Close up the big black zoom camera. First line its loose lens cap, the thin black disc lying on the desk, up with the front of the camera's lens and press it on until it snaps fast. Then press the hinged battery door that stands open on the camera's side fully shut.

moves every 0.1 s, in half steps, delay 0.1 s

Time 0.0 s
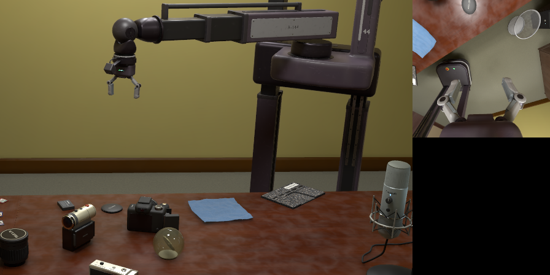C517 R442618720500600500404500529070e464569733

hold
R503500495497502503500
R506500489493506504500
R510498479487510507500
R512498471482516512500
R515494464479520515500
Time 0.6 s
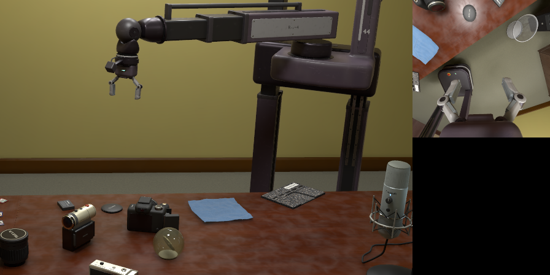C517 R443618716495600493406498534070e466569733

R516492462477520515500
R518488461475520516500
R518486461475522516500
R516484462475522516500
R516482462475520516500
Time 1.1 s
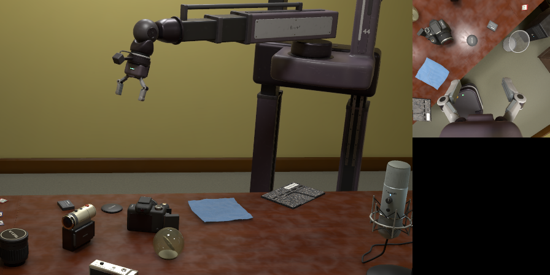C517 R448615706478594474415495553070e478569733

R518480461477520515500
R518478461475522516500
R517476464477520515500
R515476466478518513500
R512480471482514512500
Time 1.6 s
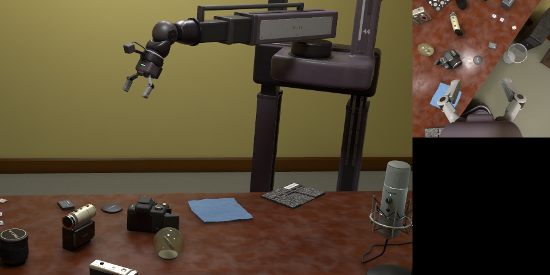C517 R453609696459583461428497569070e491569731

R508484480486510509500
R504490489491506504500
hold
hold
hold
R500502500
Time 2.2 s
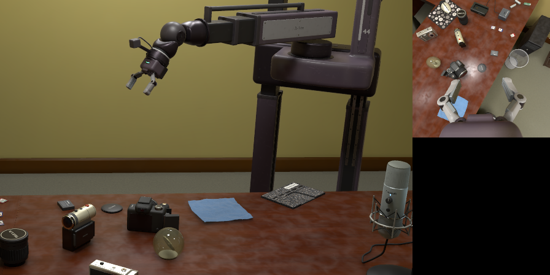C517 R454606692453577456433500574070e496569730

R500508500e502508500
R500516500e502518500
R500526500e502526500
R500534500e502534500
R500540500e502540498
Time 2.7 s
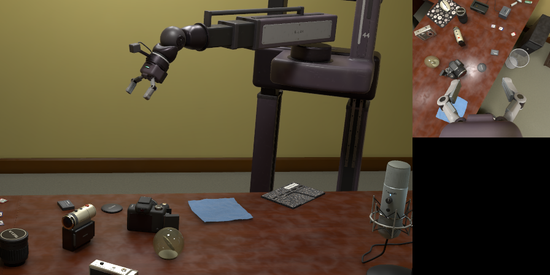C517 R454611692453577456433500574070e496572730

R500546500e499542496
R500554500e497544495
R500556500e497544495
R500554498498500502500e499544496
R500554500e500544498
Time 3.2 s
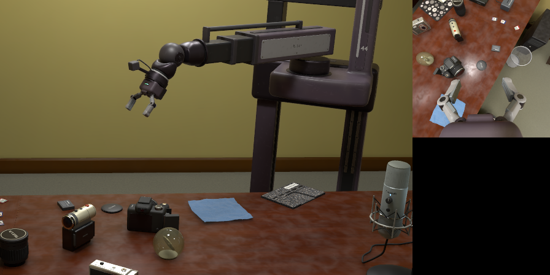C517 R454623692454578457433500574070e496584729

R500552500e500544498
R500554500e500544498
R500554500e500544498
R500554500e500544498
R500554500e500544498
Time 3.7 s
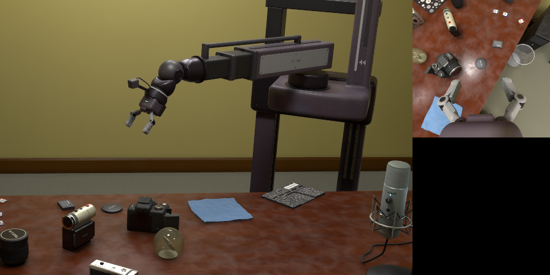C517 R454636692454578458433500574070e496596729

R500554500e500544498
R500554500e500544498
R500554500e500544498
R500554500e500544498
R500554500e500544498
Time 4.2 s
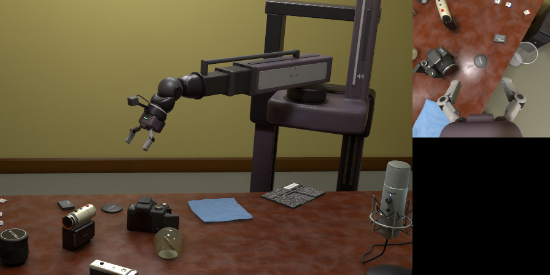C517 R454648692454578458433500574070e496609729

R500554500e500544498
R500552500e500544498
R500554500e500544498
R500552500e500544498
R500552500e500544498
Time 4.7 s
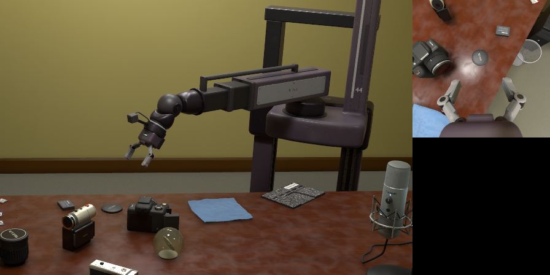C517 R454661692454578457433500574070e496621729

R500554500e500544498
R500554500e500544498
R500552500e500544498
R500552500e500544498
R500550500e500544498
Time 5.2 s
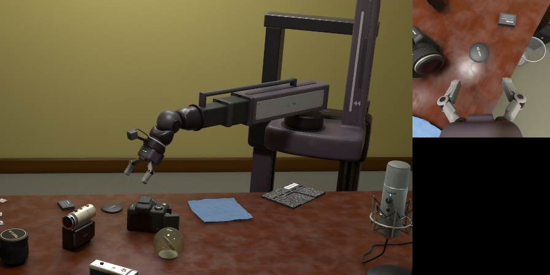C517 R454673692454578457433500574070e496634729

R500544500e502544502
R500536500e504540501
R500524500e502526500
R500512500e500512498
R500504500
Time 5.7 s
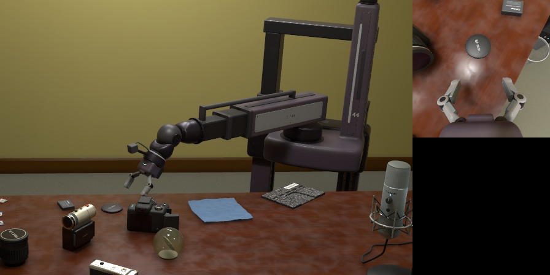C517 R454682692452576456433500574070e496645730

hold
hold
R497502497
R489506488503500497500
R479510476507500492500
R468514464510500490500
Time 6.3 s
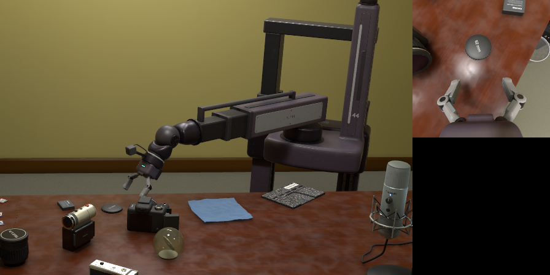C517 R453683691454578458433500574070e495645728

R460516457512500487500
R463514461510500490500
R473510469507500492500
R486506484505500495500
R494502493
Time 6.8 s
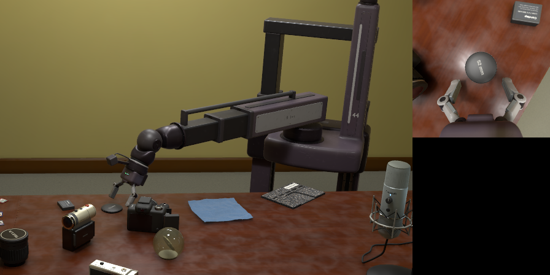C517 R444687681461585464433500574070e483645716

R498500498
hold
hold
R491504494502500498500
R483506485505500495500
R479508480507500492500
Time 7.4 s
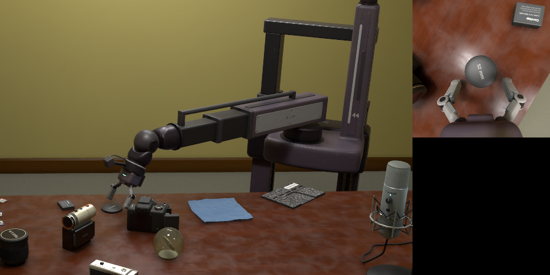C517 R443687680462586466433500574070e481645714

R482506481505500493500
R490504490
hold
hold
R500500500500500500486
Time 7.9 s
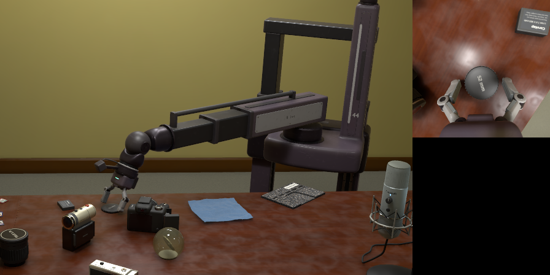C517 R440688677466588468433501574070e475645709

hold
hold
hold
R500500500500500500494
hold
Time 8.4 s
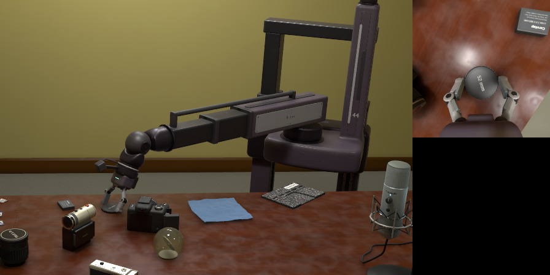C517 R440688677466589468433501574059e475645709

hold
hold
R502488500485506505500
R505472497468514511500
R512450498446522516500
R516432497431528513500
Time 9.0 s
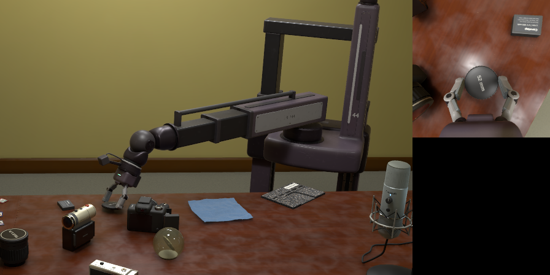C517 R440684677459581457438509578059e478645712

R520440498429532495500
R526456497435534471500
R528474496441534451500
R530484498444532436500
R530484498447530432500
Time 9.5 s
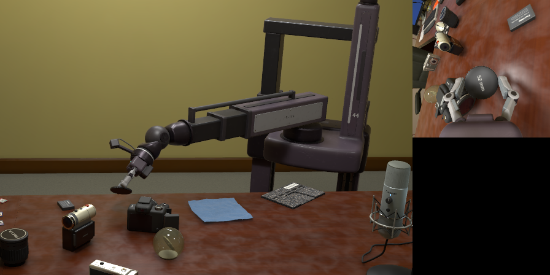C517 R447673676454557431473565571059e488645725

R530480498447528432500
R532480497450530429500
R533484499456528426500
R533496499467528421500
R533506499476526417500
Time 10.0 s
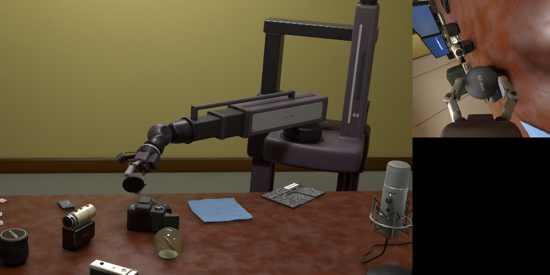C517 R455669676469548418542584533059e490645731

R532510497482524414500
R532506497483524412500
R531498500484522414500
R529492500485520417500
R522490499488518433500
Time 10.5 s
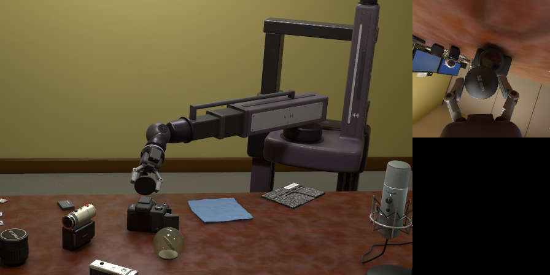C517 R464669675490550414595530507059e489645732

R516492499492512453500
R510494500495506475500
R504496499498502490500
hold
hold
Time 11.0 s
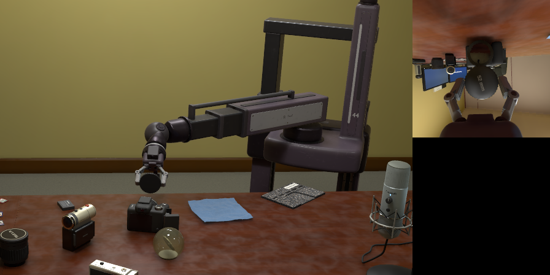C517 R467668675498547412600500498059e488645733

R500500500
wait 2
R500504500
R500518500e502518500
R500534500e502534500
R500548500e502542498
R500552500e502544498
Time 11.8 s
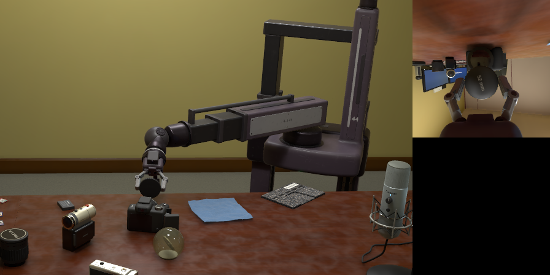C517 R467673675498547412600500498059e488649733

R500550500e500546498
R500542500e500544502
R500524500e500528502
hold
hold
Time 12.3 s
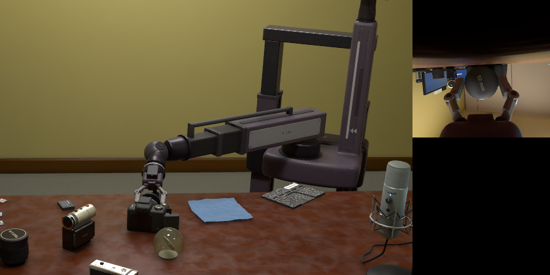C517 R467683675498547412600500498059e488660733

R499498488500504500500
R499498476498508500500
R500498471498510500500
R500498473498508500500
R500500482
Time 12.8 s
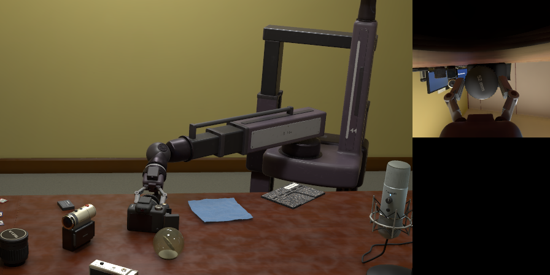C517 R467682670493546411600500493059e489660730

R500500492500502500500
hold
hold
hold
R499500494502502500500
R500500490502504500500
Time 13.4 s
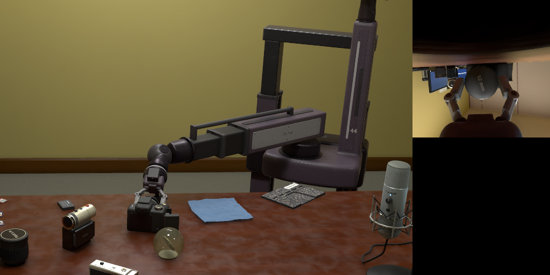C517 R467682669492545411600500491059e490660728

R500502490
R500502492
R499500494
R499500496
R500500498
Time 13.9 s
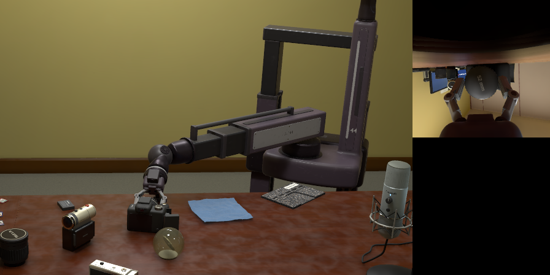C517 R467682666491547412599500490059e491660725

hold
hold
R500500498500500500511
hold
hold
hold
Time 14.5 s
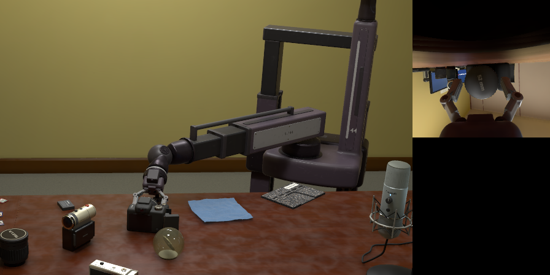C517 R467682666491547412599500490069e490660725

hold
hold
R500496500
R500484500e502486502
R500466500e502468502
R500452500e502456502
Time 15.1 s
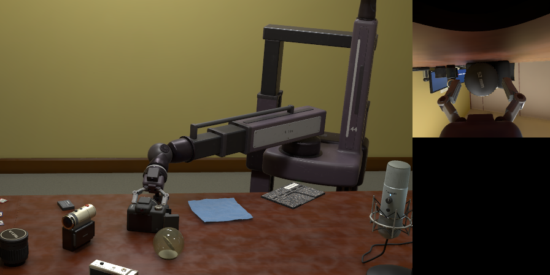C517 R467680666491546412599500490070e490658725

R500442500e503454503
R500442500e503456503
R500444500e503456503
R500448500e502456502
R500454500e502456500
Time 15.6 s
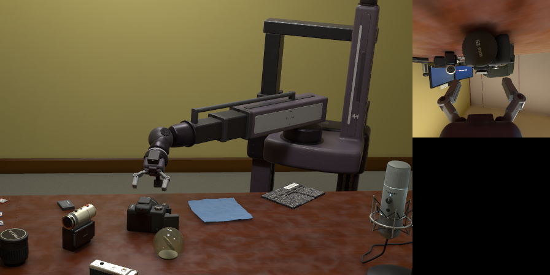C517 R467667666491545411599500490070e491646725

R500468500e502462498
R500486500
hold
hold
hold
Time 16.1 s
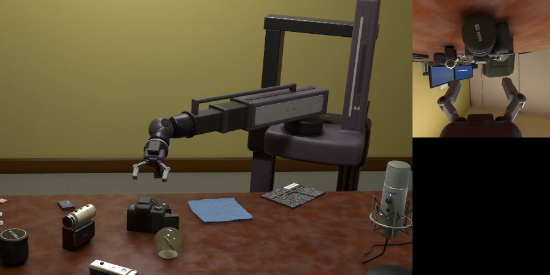C517 R467661666491547412599500490070e490639725

hold
R500502500502494510500
R500506498507486523500
R499510496510474539500
R499514496515466550500
R499518496516462558500
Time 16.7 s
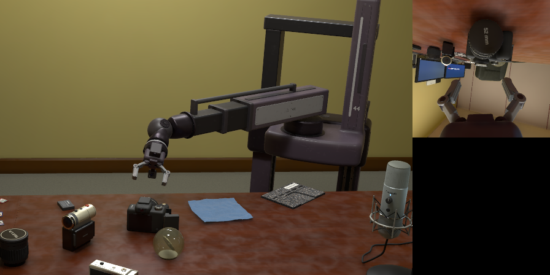C517 R467663666493550414598521504070e490639724

R499518496517460560500
R499518496517460560500
R499518494519458559500
R498520492519456559500
R498520490518456557500
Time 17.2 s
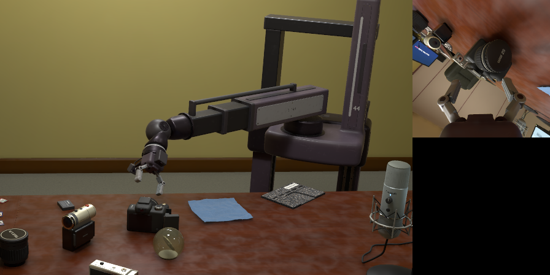C517 R467668664494560420564564543070e489639720

R498522488519456553500
R499520488521456549500
R500516490516464537500
R501510494510476527500
R499504496505488515500
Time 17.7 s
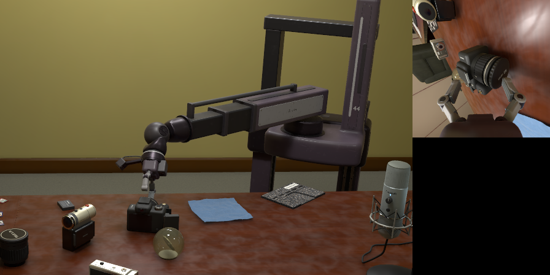C517 R466673661494569428512572568070e488639714

R500502498503496505500
hold
hold
hold
R500502498502500500500
R501506494504500499500
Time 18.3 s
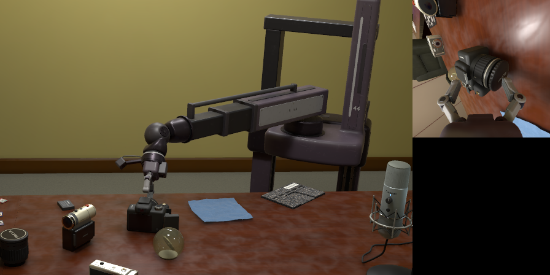C517 R466673661493571430507571570070e488639713

R500506492506500499500
R501506494506500499500
R501506496506500501500
R501506496506500501500
R500506498506500499500
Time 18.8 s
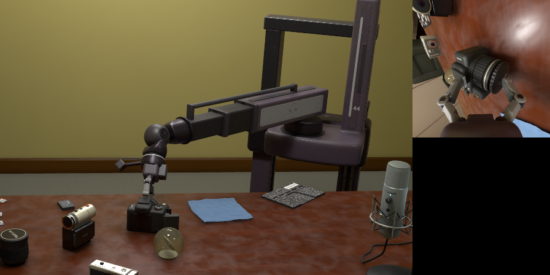C517 R466675659493574433507567574070e488639710

R500508500508500498490
R500506500
R499508496506500499482
R499508494
R500512492
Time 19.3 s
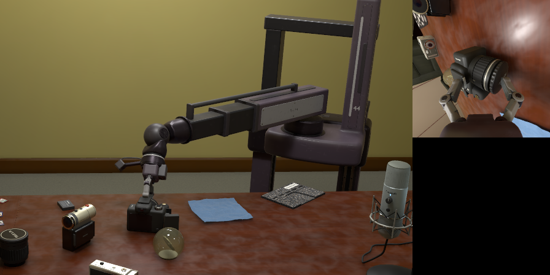C517 R466675660494576435507565575066e487639708

R500512490
R499512488
hold
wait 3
R498508492504498501510
R499506494502498500500
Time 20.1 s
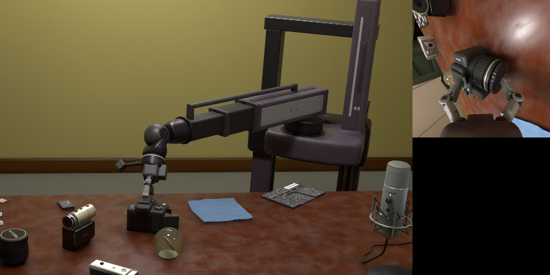C517 R466675659494576435508566575066e487639708

R499502496500498500500
R500496502500500500500
hold
R500498502500500500500
hold
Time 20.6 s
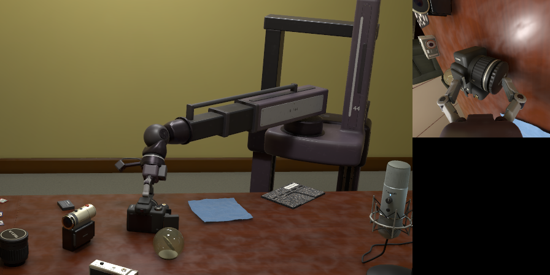C517 R466675659494575434507566575070e487639709

hold
R500502498
R500504498502502500482
R500504498
R500502498502500500500
hold
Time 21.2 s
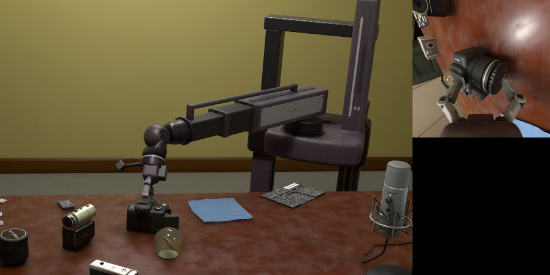C517 R466675659493575434508566575069e487639708

R499508496504500499500
R500510492508500500500
R500512490
R499514486510498498500
R499516486
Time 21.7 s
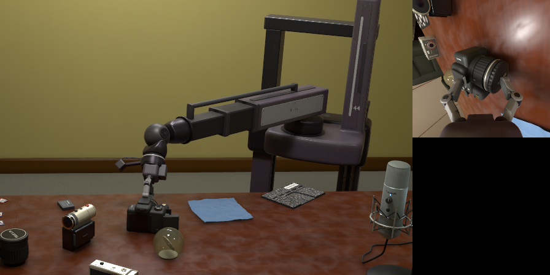C517 R466675659493575435508566575065e487639708

R499518486510498500500
R497518486512500499500
hold
hold
hold
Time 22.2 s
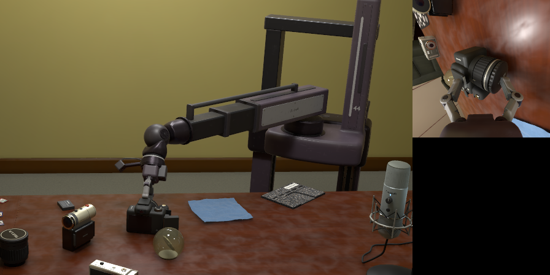C517 R466675657493575435508566575065e487639706

hold
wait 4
R499514494508498498510
R499510496504498499500
R500504498502498500500
R498496502500498500500
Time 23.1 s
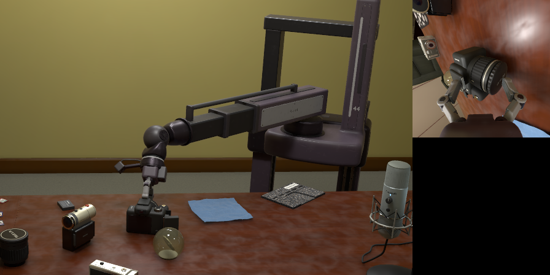C517 R466676657494575434507566575070e487639707

R498498502498500500500
R500500502500500500500
hold
hold
R501492504494500501500
R506484507488502501500
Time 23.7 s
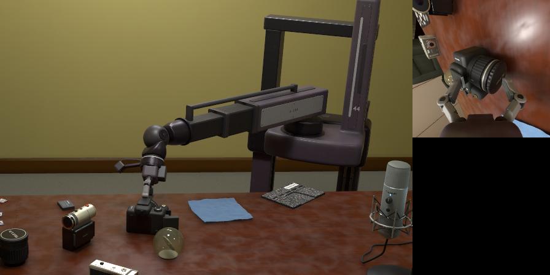C517 R466675658494575434507567574070e487639707

R524480505484502501500
R546476496482500502483
R567472480480500502500
R576468463478500503460
R572472444480500502464
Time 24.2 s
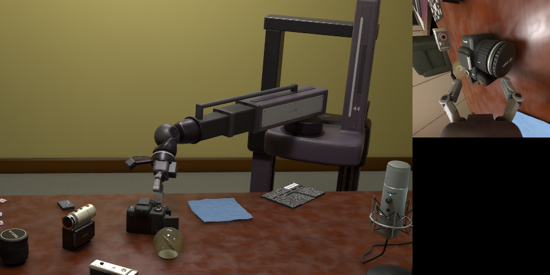C517 R475670657492564424506577564062e496639712

R556480429486500501460
R537496414496500499472
R520508412506500499477
R509512427508500500500
R505510448506500501500
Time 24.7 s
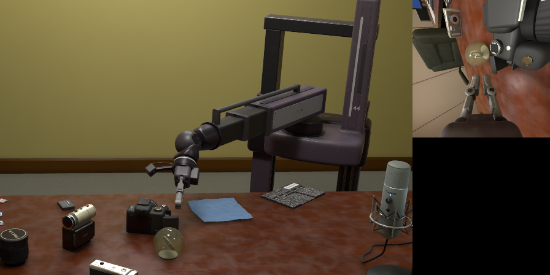C517 R488667637492558419506582557002e508639697

R502506471504500499500
R500502490
hold
hold
hold
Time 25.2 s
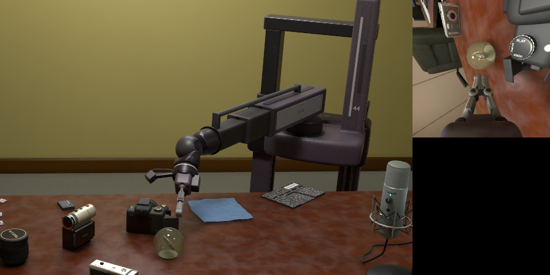C517 R489668630492561421506580560000e508639689

R498512498510498500500
R496526499520498498500
R494532501526498497500
R495530507526498497500
R498522519518500498500
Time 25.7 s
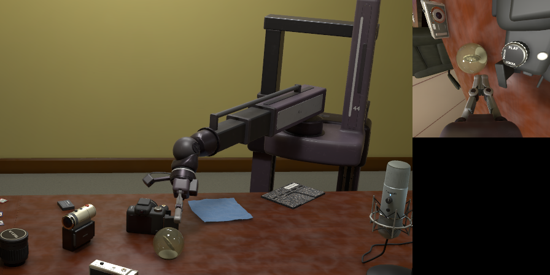C517 R488673630494571430506570571000e506639685

R499514533512500499500
R495506542
R491502543
R486500532
R486500521
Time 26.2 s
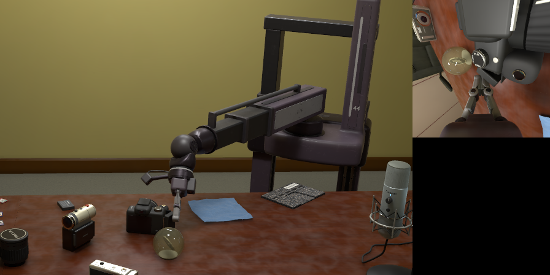C517 R487676639494576436507565576000e505639690

R488500511
R489500506
R493500504
hold
hold
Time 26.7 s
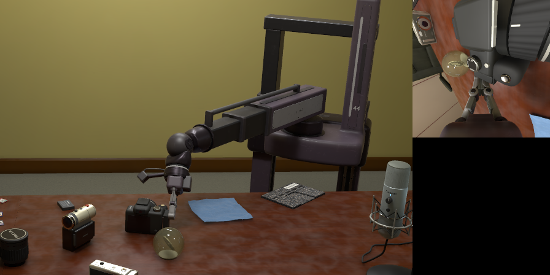C517 R484676642495576435507565576000e502639693

R513498505
R525496513496500501510
R522484526486500501509
R510472539476500501520
R504462548470500502500
R501458553470500502540
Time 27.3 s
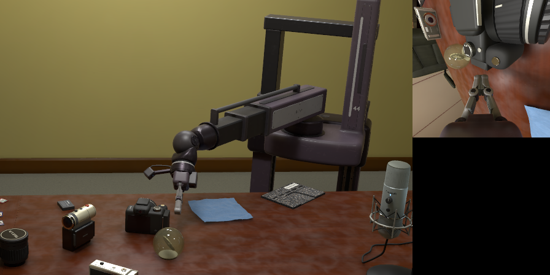C517 R488673647494570429506572569000e506639701

R494460560470500502540
R491462563472500504540
R491470553480500502540
R494478538486500501540
R496488519492500500532
